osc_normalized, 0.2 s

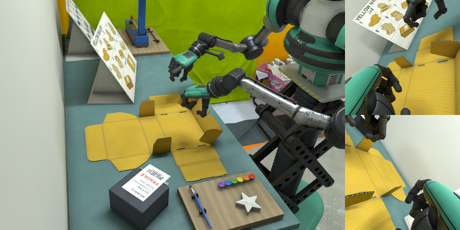R 508 -187 101, 41 4 -91, 76 54 37, 31, tips 16 15 107, 16 78 108, 6 44 74, -10 40 66, -21 39 60. L 521 39 102, 16 -8 -98, -58 80 -16, 18, tips 17 -23 107, 17 -69 108, 6 -44 74, -10 -40 66, -22 -39 60. Base. Camera 866 865 689, -26 -79 -56, -96 29 4

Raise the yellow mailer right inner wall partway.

[-0.128, -0.076, -0.146, 0.057, -0.061, -0.189, 0.36, 0.000, 0.000, 0.000, 0.000, 0.000, 0.000, 0.000, 0.000, 0.000, 0.000, 0.000, 0.000, 0.000, 0.000, 0.000, -0.088, -0.007, -0.023, -0.070, -0.058, 0.195, 0.63, 0.000, -0.007, 0.001, 0.002, 0.007, -0.001, 0.000, 0.000, 0.000, 0.000, 0.000, 0.000, 0.000, 0.000, 0.000, 0.000, 0.000, 0.000]
